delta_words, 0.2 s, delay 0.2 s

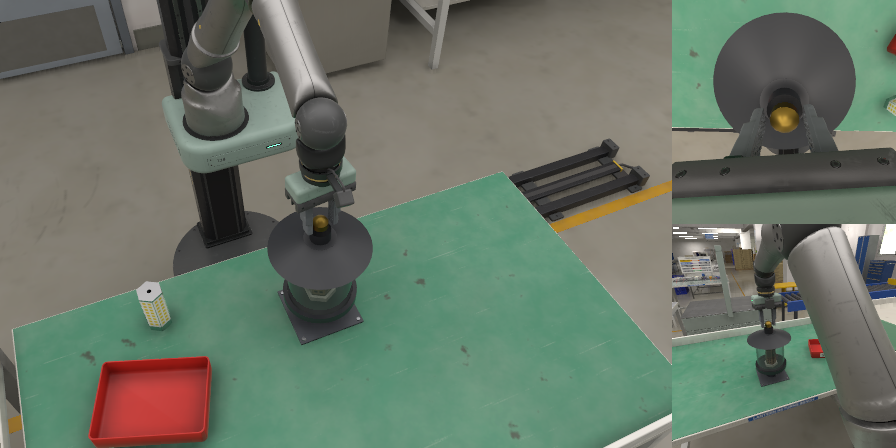R -9 810 700, 0 100 0, -86 0 -50, 40. Camera 1087, 2 76 65, 100 -2 0

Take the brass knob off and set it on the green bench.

R left 1 near 1 tipaway 0 close 40
